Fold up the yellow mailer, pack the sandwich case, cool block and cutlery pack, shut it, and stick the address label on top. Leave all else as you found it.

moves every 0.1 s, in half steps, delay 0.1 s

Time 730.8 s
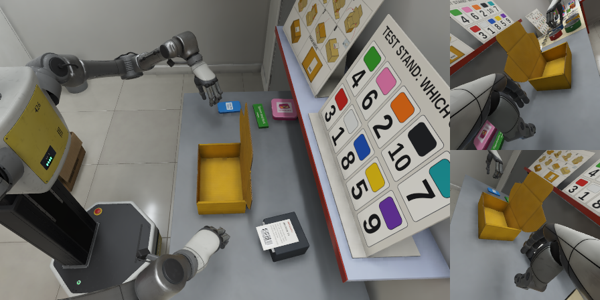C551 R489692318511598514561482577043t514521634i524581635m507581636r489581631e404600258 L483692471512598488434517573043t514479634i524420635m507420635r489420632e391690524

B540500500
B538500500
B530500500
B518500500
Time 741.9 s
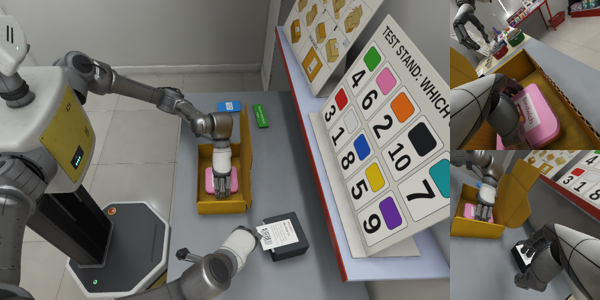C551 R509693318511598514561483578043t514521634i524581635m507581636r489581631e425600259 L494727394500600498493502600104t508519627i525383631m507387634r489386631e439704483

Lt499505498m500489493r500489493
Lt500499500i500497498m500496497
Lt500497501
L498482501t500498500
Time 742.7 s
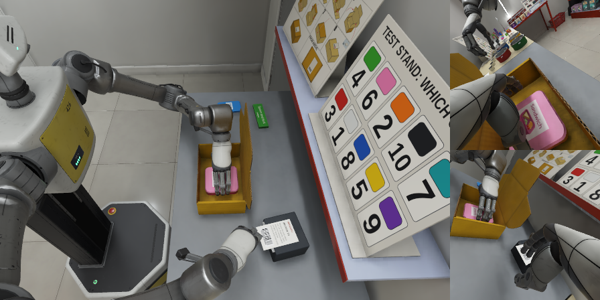C551 R509693318511598514561483578043t514521634i524581635m507581636r489581631e425599259 L494714394501600498493502600104t507523626i525375627m507374627r489373623e444698483

L498418501
L500432502
L498464501
hold
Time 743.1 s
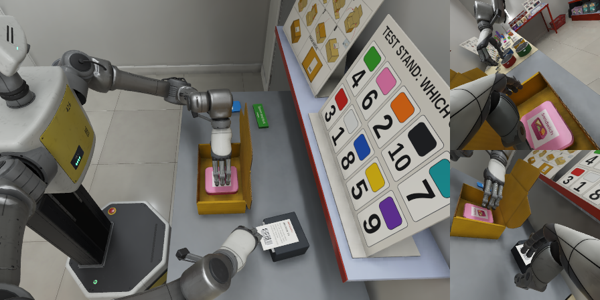C551 R509693318511598514561483578043t514521634i524581635m507581636r489581631e425599259 L494701394501600498493502600104t507523626i525375627m507374627r489373623e448692483

hold
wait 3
L499498504
hold
L499500504
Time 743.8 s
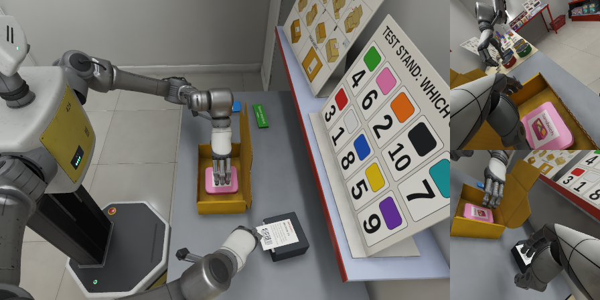C551 R509693318511598514561483578043t514521634i524581635m507581636r489581631e425599259 L494701395500600498493502600104t507523626i525375627m507374627r489373623e449691483

hold
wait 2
Lt500499501i500501502m499501501
Lt500496503i500505505m500504503r500502502
Lt501490505i500510506m500508505r500506504
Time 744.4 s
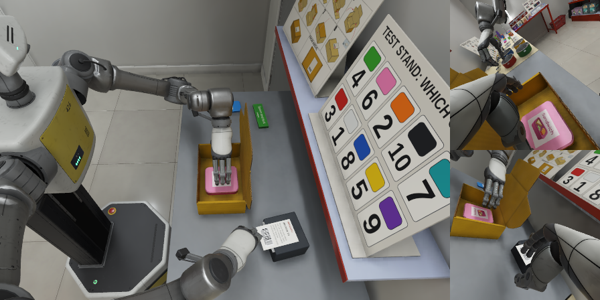C551 R509693318511598514561483578043t514521634i524581635m507581636r489581631e425599259 L494701395500600498493502600104t507523626i525375627m507374627r489373623e449691483

Lt501488506i500512506m500511507r500508506
Lm500509505r500508505
Lr500508504
hold
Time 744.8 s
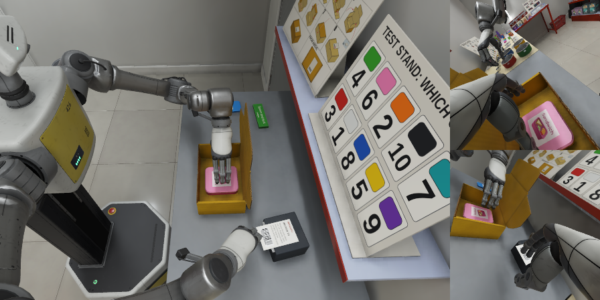C551 R509693318511598514561483578043t514521634i524581635m507581636r489581631e425599259 L494701395500600498493502600104t509512632i525386634m507385634r489381629e449691483

hold
L495498552t500499500i500501500m500502500r500502501
L492498603e462504569
L488500627e450504582
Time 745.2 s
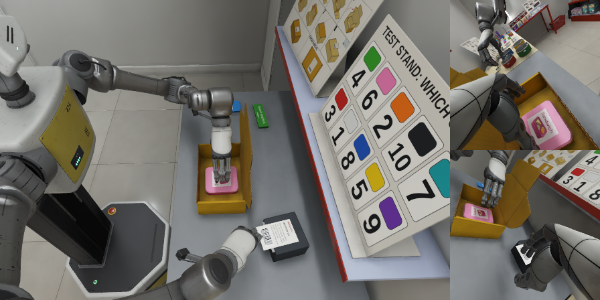C551 R509693318511598514561483578043t514521634i524581635m507581636r489581631e425599259 L494701398501600498493502600104t509509633i525388635m507387635r489387631e447691486

L488502627500498502500e451496580
L491502626e449490578
L491500624502498500500e446488573
L494502622
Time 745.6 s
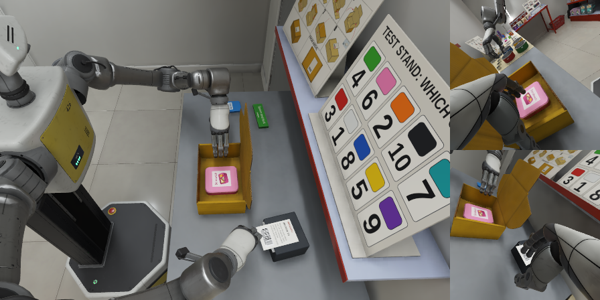C551 R509693319511598514561483578043t514521634i524581635m507581636r489581631e425600259 L492701425501600497492503600104t509509633i525389635m507388635r489387631e436691504

L498506623
L506510623501498502500
L515516621
L521520619
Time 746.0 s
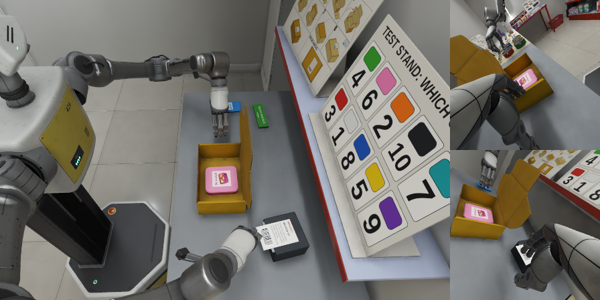C551 R509693319511598514561483578043t514521634i524581635m507581636r489581631e425600259 L492703451501600497491503600104t509509633i525389635m507388635r489388631e424688518

L524522617502498500500
L524522616
L524522616
L524524616502498499500
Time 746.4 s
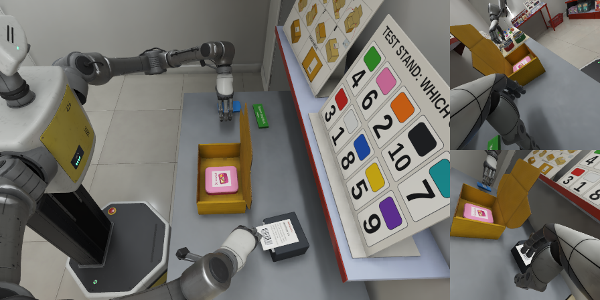C551 R509693319511598514561483578043t514521634i524581635m507581636r489581631e425600259 L497708476500600497490503599104t509509633i525389635m507388635r489388631e418684524

L523526611
L516538576502498500500
L507546537
L501532513
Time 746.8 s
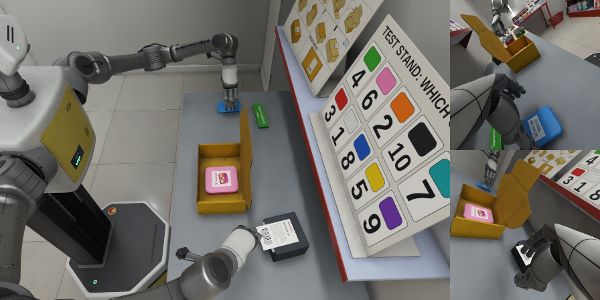C551 R509693319511598514561483578043t514521634i524581635m507581636r489581631e425600259 L502714498500600497489503599104t509509633i525389635m507388635r489388631e418681526

L500508502502500499500
hold
hold
hold
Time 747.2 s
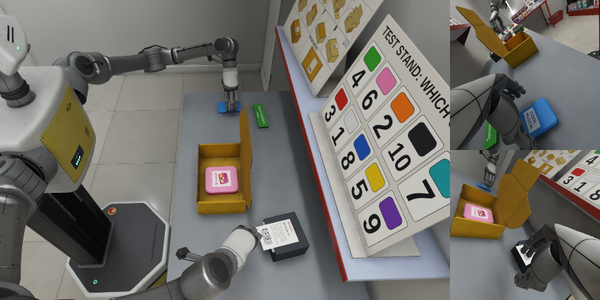C551 R509693319511598514561483578043t514521634i524581635m507581636r489581631e425600259 L503719500500600498489502599104t509509633i525389635m507388635r489388631e418682526

L498500500
L499500498
hold
hold
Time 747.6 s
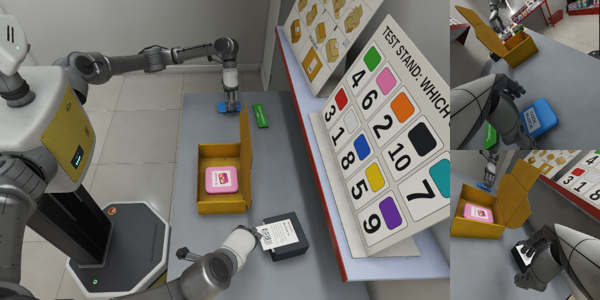C551 R509693319511598514561483578043t514521634i524581635m507581636r489581631e425600259 L503719500500600498489502599104t509509633i525389635m507388635r489388631e418682525

hold
L496516499t501494501i500506501m500504501r500503500
L496534499500502500500t501493501i500508501m500506501r500505500
L496540499m500505500
L496536499t501496500i500504500m500504500r499505500
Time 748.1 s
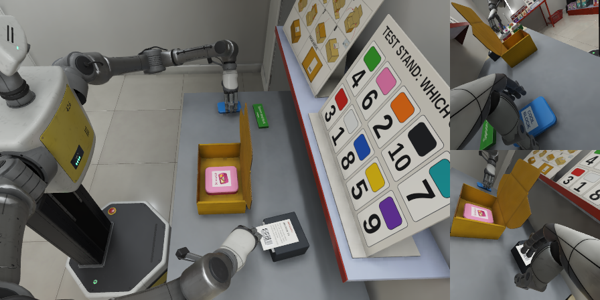C551 R509693319511598514561483578043t514521634i524581635m507581636r489581631e425600259 L502724500500600498489502599092t510503634i525395636m507393636r489391631e417685524

L496522499t501497500i500504500m500504500r499505500
Lt501497500i500504500m500505500r500505500
L498500500t501496500i500504500r500505500
Lt501496500i500504500m500504500r500505500
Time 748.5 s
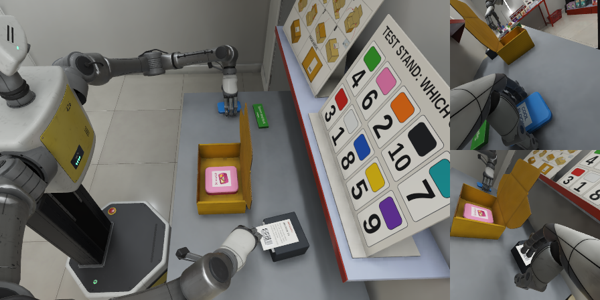C551 R509693319511598514561483578043t514521634i524581635m507581636r489581631e425600259 L502728500500600498489502599085t510500634i525400636m507397636r488397631e417686524

Lt501495500i500504500m500505500r500505500
Lt501495500i500504500r500505500
Lt501495500i500504500m500505500r500505500
Lt501494500i500504500m500505500r500505500
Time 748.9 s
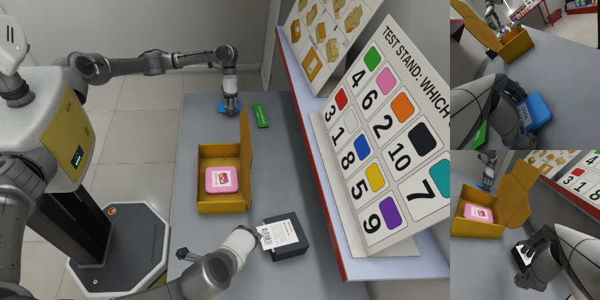C551 R509693319511598514561483578043t514521634i524581635m507581636r489581631e425600259 L502728500500600498489502599077t511497634i525405636m507402635r489403631e417686524

Lt501494500i500504500m500505500r500505500
Lt501494501i500504500m500505500r500505500
Lt501494501i500504500m500505500r500505500
Li500504500m500505500r500505500
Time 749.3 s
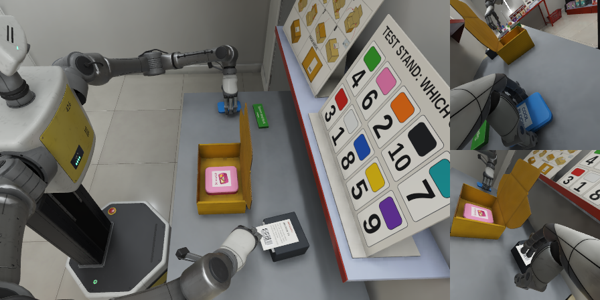C551 R509693319511598514561483578043t514521634i524581635m507581636r489581631e425600259 L502728500500600498489502599067t511493634i525410636m506409635r489410631e417686524

Lt500501500i500499500m500505500r500501500
Lt500500499i500500499m500501500
Lt500491500i500505500m500502500r500501500
Lt501480499i499510499m500504499r500503500
Lt502474498i499512499m500506499
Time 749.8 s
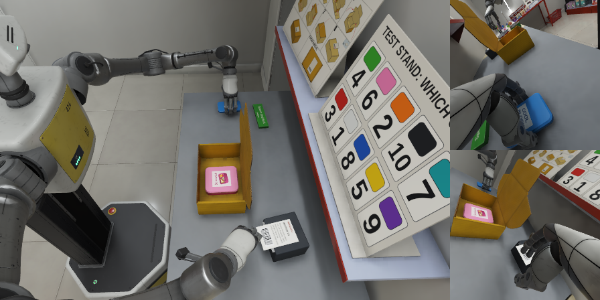C551 R509693319511598514561483578043t514521634i524581635m507581636r489581631e425600259 L502728500500600498489502599066t511493634i525411635m506412635r489411631e417686524

Lt501475498r500504500
L499496498t502474498i499513499m500508499
L497474495t502474497
L495448488t502474497i499514498r500504499
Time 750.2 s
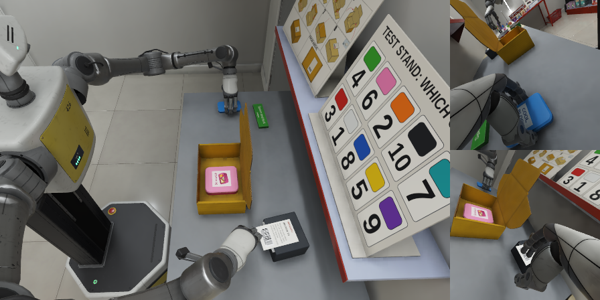C551 R509693319511598514561483578043t514521634i524581635m507581636r489581631e425600259 L502727499500600498489502599063t512491634i525413635m507412635r489412632e417686524

L488440458t501475497
L479446420500498500500t501475497
L475454397500496500500t501474497
L473456388498496500500t501474497
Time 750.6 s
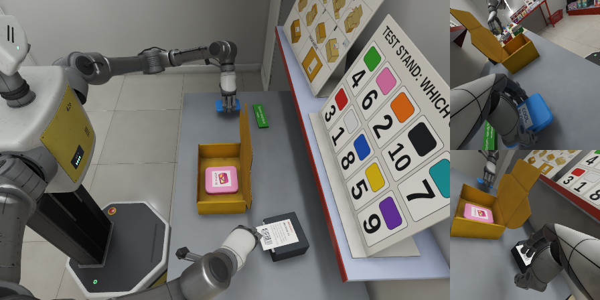C551 R509693319511598514561483578043t514521634i524581635m507581636r489581631e425599259 L499715485500600499488501599062t512491634i525413635m507412636r489412631e416685525

L471458385498496500500t501474497e514520479
L471460385t501474497
L472462384498498501500t501474497
L474464384498496501500t501474497
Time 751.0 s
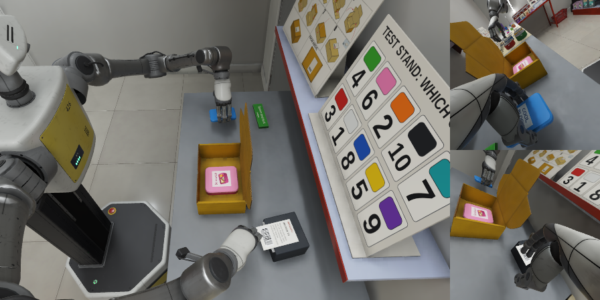C551 R509693319511598514561483578043t514521634i524581635m507581636r489581631e425599259 L494707463500600499486501599062t512491634i525413635m507412636r489412631e418688522

L482470384498496500500t501474497
L491478382t501474497
L500488378498498500500t501474497
L504492377498496500500t501474497e558520426
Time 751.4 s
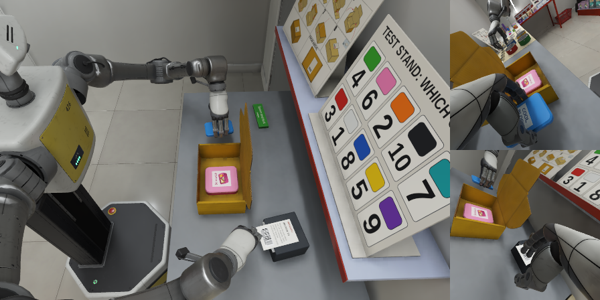C551 R509693319511598514561483578043t514521634i524581635m507581636r489581631e425599259 L491702438500600499484501599062t512491634i525413635m507412636r489412631e427690514

L506496378t501474497e557520420
L506496378498498500500t501474497e554514417
L506498380499496498500t501474497e551510414
L506502388499496498500t501474497
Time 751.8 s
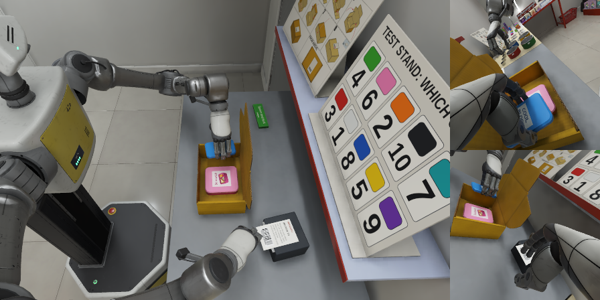C551 R509693318511598514561483578043t514521634i524581635m507581636r489581631e425599259 L493701411499600499481501598062t512491634i525413635m507412636r489412631e440693497

L503524414t501474497
L503548449t501474497
L499568479t501474497
L499574498t501474497
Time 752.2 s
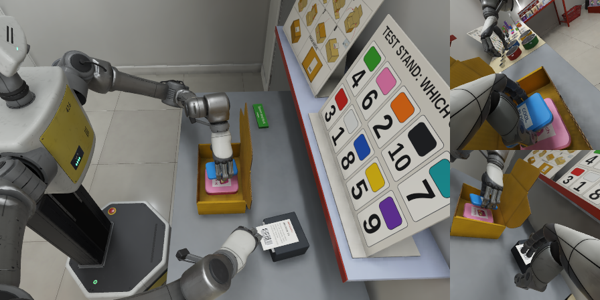C551 R509693318511598514561483577043t514521634i524581635m507581636r489581631e425599259 L494709394500600499480501598062t512491634i525413635m507412636r489412631e445696484

L499560504t501474497
L497540503t501474497
L498520501t501474497
Lt501474497
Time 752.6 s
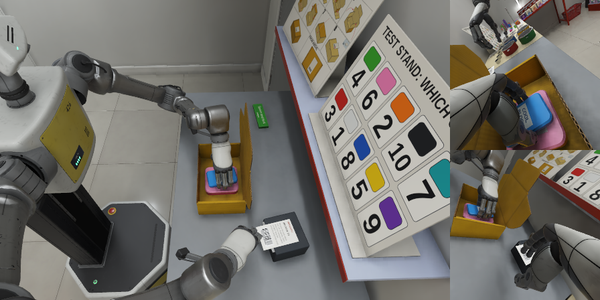C551 R509693318511598514561483578043t514521634i524581635m507581636r489581631e425599259 L494720394500600498480502598062t512491634i525413635m507412636r489412631e441702483

Lt501474497
Lt501474497
Lt500481498i500510499m500506499r500503500
Lt500493500i500503500m500502500r500501500
Lt500501500i500499500m500499500r500499500
hold
Li500499500m500499500r500499500
Lt500501500i500499500m500499500r500499500
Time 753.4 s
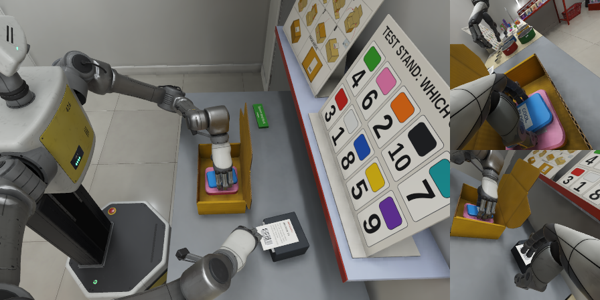C551 R509693318511598514561483578043t514521634i524581635m507581636r489581631e425600259 L494720394500600498480502598067t511494634i525411635m507411636r489411631e440702483

Lt500503500i500497500m500497500r500497500
Lt499506500i500492500m500490500r500491500
Lt499509500i500490500m500489500r500489500
Lt499508500m500491500
Lt500502500m500495500
Lt500497500
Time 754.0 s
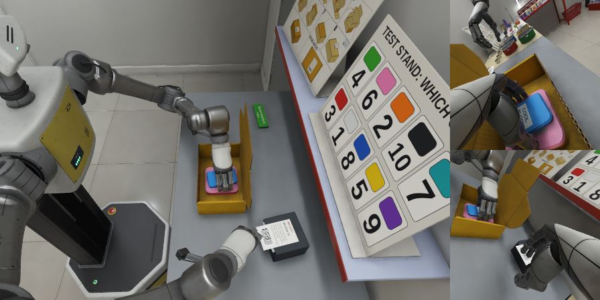C551 R509693318511598514561483578043t514521634i524581635m507581636r489581631e425600259 L494720394500600498480502598086t510503634i525401635m507400636r488400631e440702483

Lt501495500
Lt500498500i500501500
Lt500490501i500506501m500504500
Lt500482501i499510501m500507500
L498492501t500485501i499507501
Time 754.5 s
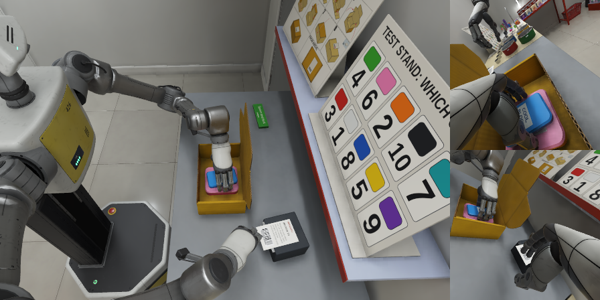C551 R509693318511598514561483578043t514521634i524581635m507581636r489581631e425599259 L494720394500600498480502598078t511497634i525404636m507400636r488399631e440702483

L498462501t499505499i500494499m500498500
L499428504t498512498i501492499
L497416512500498500500i501493499
L493428527500494500500t499503500i500498500e515474512
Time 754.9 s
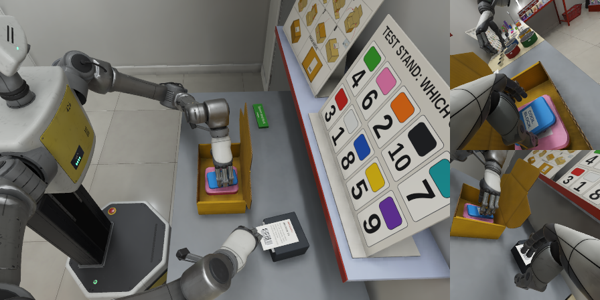C551 R509693318511598514561483578043t514521634i524581635m507581636r489581631e425599259 L494710394501600498480502598081t511498634i525400635m507400636r488399631e443699484

L485450560500480500500e486494538
L478474594500466500500e457508565
L475490615500458500500t500499500e437514579
L473500621500458502500e428516581
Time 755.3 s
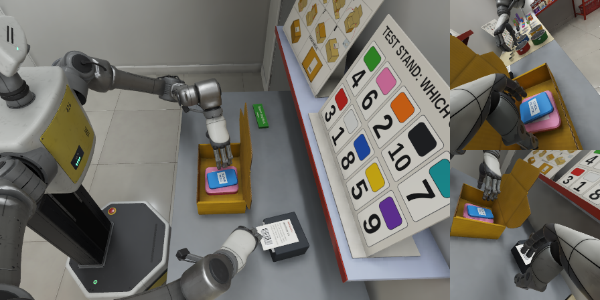C551 R509693318511598514561483578043t514521634i524581635m507581636r489581631e425599259 L491701409502600498462502593083t510499634i525400636m507400636r488399631e440696492

L473504623500458502500e422512579
L475504624502458500500e419508574
L484504620502456500500
L501510612502456500500
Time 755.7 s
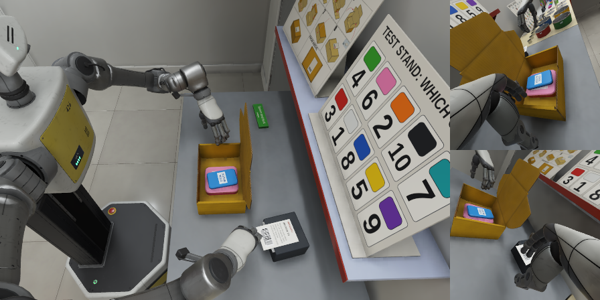C551 R509693318511598514561483578043t514521634i524581635m507581636r489581631e425600259 L486702438502600498432503573082t511498634i525400636m507400636r488399631e419699513

L534520595501458502500
L569528579501458502500
L590534570502456500500
L599536566502456499500
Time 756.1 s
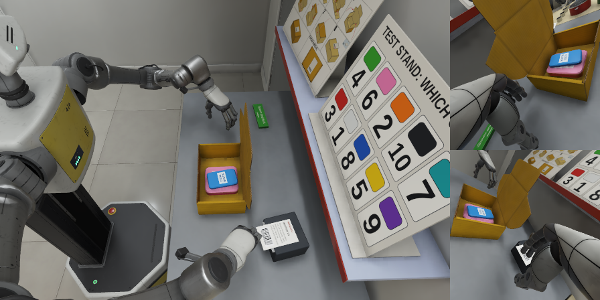C551 R509693319511598514561483577043t514521634i524581635m507581636r489581631e425600259 L496706455501600498415502552082t511498634i525400636m507400636r488399631e414700516

L599536564502456499500
L597536564502456499500
L599532564503456497500
L599526564503456497500
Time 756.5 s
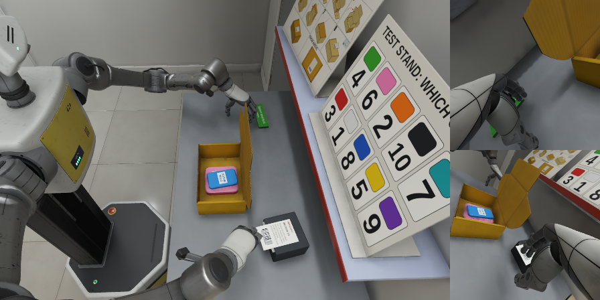C551 R509693319511598514561483578043t514521634i524581635m507581636r489581631e425600259 L517714469500600499402501522082t511498634i525400636m507400636r489399631e420700511

L599504564503458497500
L592488560503460497500
L563502543503470497500
L531526522503484497500
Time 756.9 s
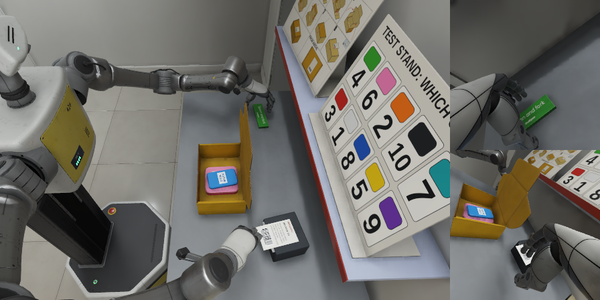C551 R509693319511598514561483578043t514521634i524581635m507581636r489581631e425600259 L538715481501600499400501492082t511498634i525400636m507400636r488399631e431697504

L510526511
hold
hold
hold
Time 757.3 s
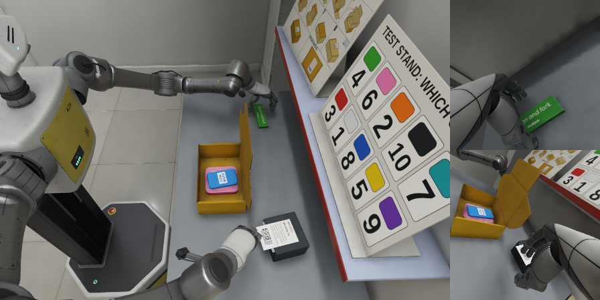C551 R509693319511598514561483578043t514521634i524581635m507581636r489581631e425600259 L540719483502600500401502488082t511498634i525400636m507400636r489399631e433697502

L500518500t500499500i500501500m500502500r500502500
L500534498t501496500i500504500m500505500r500505500
L498540500r500505500
L498536501t501496500i500504500m500505500r500505500
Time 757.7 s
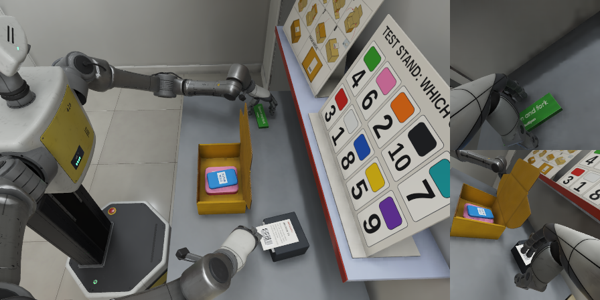C551 R509693319511598514561483578043t514521634i524581635m507581636r489581631e425600259 L541724483502600501401502488077t511496634i525402636m507403636r489403631e432699501

L498522501t501496500i500504500m500505500r500505500
Lt501496500i500504500m500505500r500505500
Lt501496500i500504500m500505500r500505500
Lt501495500i500504500m500505500r500505500
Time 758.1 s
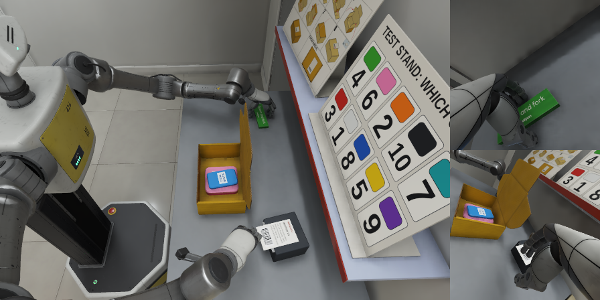C551 R509693319511598514561483578043t514521634i524581635m507581636r489581631e425600259 L540727483502600501401502488068t511493634i525407636m507409636r489409631e431701500

Lt501495500i500504500m500505500r500505500
Lt501495500i500505500m500505500r500505500
Lt501495500i500505500m500506500r500505500
Lt501494500i500505500m500506500r500505500
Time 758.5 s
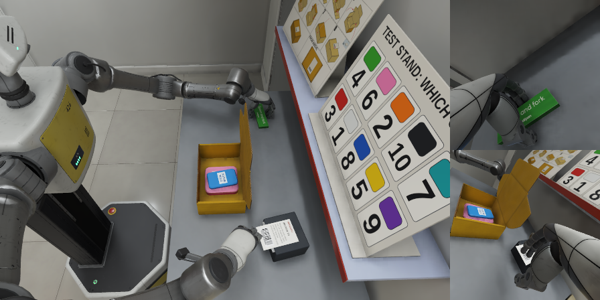C551 R509693319511598514561483578043t514521634i524581635m507581636r489581631e425600259 L540727483502600501401502488060t512490634i525413636m507415636r489415631e431700500

Li500505500m500506500r500505500
Lt501494501i500505500m500506500r500505500
Li500505500m500506500r500505500
Lt501494500i500505500m500506500r500505500
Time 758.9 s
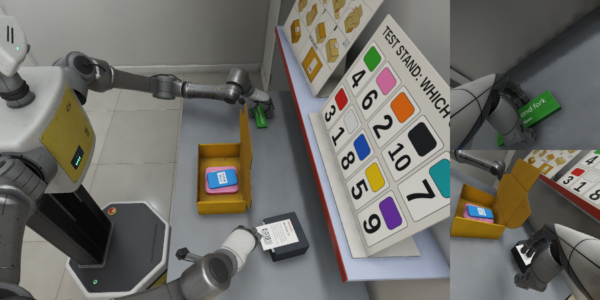C551 R509693319511598514561483578043t514521634i524581635m507581636r489581631e425600259 L540727483502600501401502488049t512487634i525419636m507423636r489421631e431700500

Li500506500m500506500r500505500
Lt501493500i500506500m500503500r500505500
Lt500498500i500506500m500501499r500505500
Li500506500m500500499r500501500
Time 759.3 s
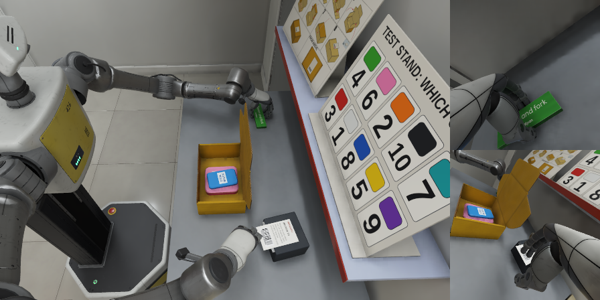C551 R509693318511598514561483578043t514521634i524581635m507581636r489581631e425600259 L540727483502600501401502488042t513485634i525426636m507427636r489427631e431700500

Lt501496499i500501499m500502499
Lt501487499i500504499m500504499r500502499
Lt502478497i499509497m500506498r500503499
Lt503472495i499513497m500508498
L498498500t502473495r500503499
L496476499t502473495m499508498
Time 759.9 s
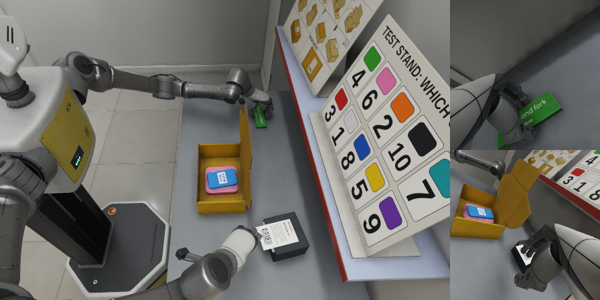C551 R509693319511598514561483578043t514521634i524581635m507581636r489581631e425600259 L540727483502600501401502488039t513484634i525428635m507428635r489427631e431700500

L489450495t502474495i498513496r500504499
L460442478500502500500t502474495
L428450457500506500500t502474495
L407460443500510500500t502474495
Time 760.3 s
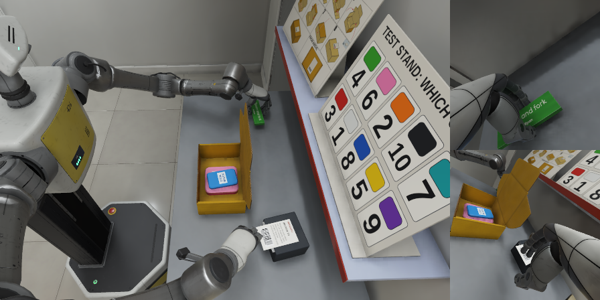C551 R509693319511598514561483578043t514521634i524581635m507581636r489581631e425600259 L535718480502600501401502489039t513483634i524428635m506428636r489428631e431700502

L400466438500510502500t502474495
L398468437500510502500t502474495m500508497
L398468437500510502500t502474495
L396468437499510504500t502473495
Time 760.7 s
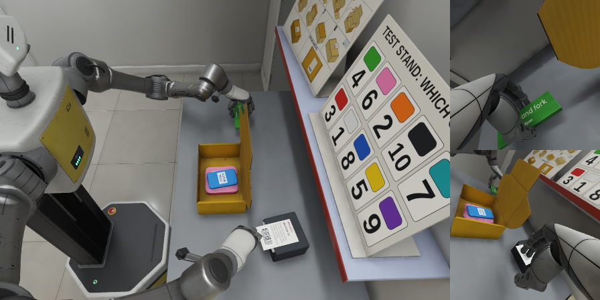C551 R509693319511598514561483578043t514521634i524581635m507581636r489581631e425600259 L511710465504600501400504497039t513484634i524428635m506428636r489428631e420706505

L397468435499510504500t502473494
L399468435499510504500t502473494
L406472433499510504500t502473494
L433476421500512502500t501474495
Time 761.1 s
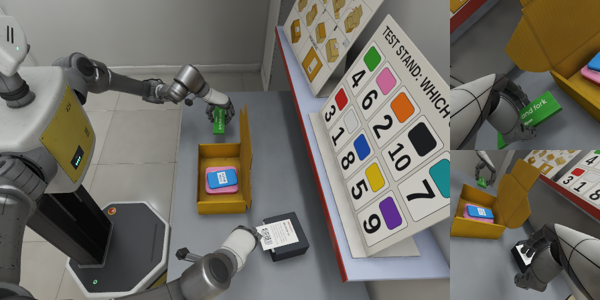C551 R509693319511598514561483578043t514521634i524581635m507581636r489581631e425600259 L493705452503600500400503504039t513483634i524428635m506428636r489428631e418709503

L463482408500512502500t501474495
L496490394499510504500t501474495
L519494383500510502500t501474494
L528496381500510502500t501474494
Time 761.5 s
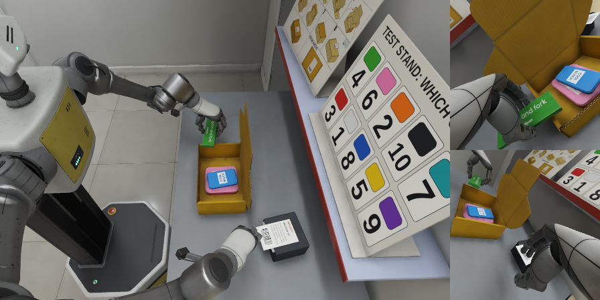C551 R509693319511598514561483578043t514521634i524581635m507581636r489581631e425600259 L487702432502600500401502511039t513483634i524428635m506428636r489428631e426711493

L528496381500510500500t501474495
L528496383498510500500t501474495
L527498385498510500500t501474495
L523512401498510500500t501474495e530486438
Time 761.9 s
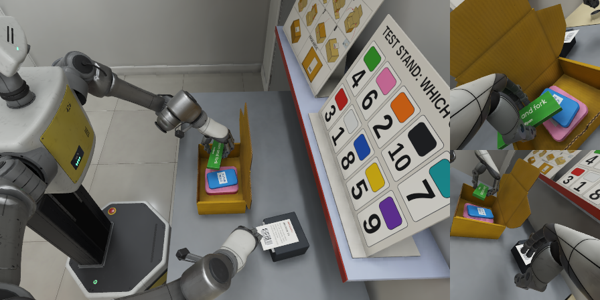C551 R509693318511598514561483578043t514521634i524581635m507581636r489581631e425600259 L494701406502600500402501518039t513483634i524428635m506428636r489428631e439708474

L518528422499508498500t501474495e513494458
L509550457t501474495e489514485
L501564486t501474495
L500558502t501474495
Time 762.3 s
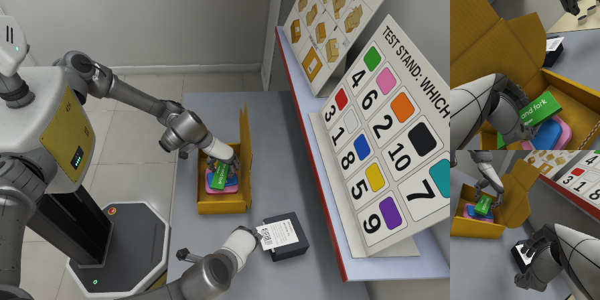C551 R509693318511598514561483578043t514521634i524581635m507581636r489581631e425599259 L498709391502600501403502523039t513483634i524428635m506428636r489428631e443707464

L499540506498500500500t501474495
L497520503t500474495
Lt500474495
Lt500474495
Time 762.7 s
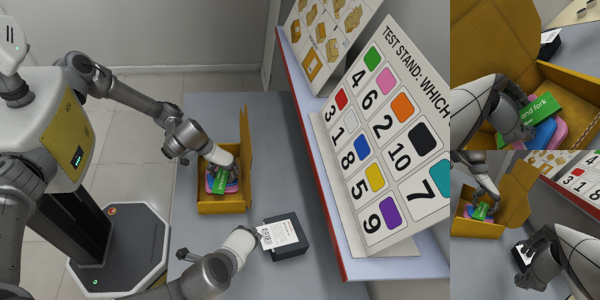C551 R509693318511598514561483578043t514521634i524581635m507581636r489581631e425599259 L498717391502600500403502523039t513483634i524428635m506428636r489428631e438711466

Lt500474495
Lt500480497i499510497m500506498r500503499
Lt500493499i500503499m500502499r500501500
Lt500501500i500499500m500499500r500499500
hold
Li500499500m500499500r500499500
Lt500501500i500499500m500499500r500499500
Lt500502500i500497500m500497500r500497500
Lt499505500i500492500m500492500r500492500
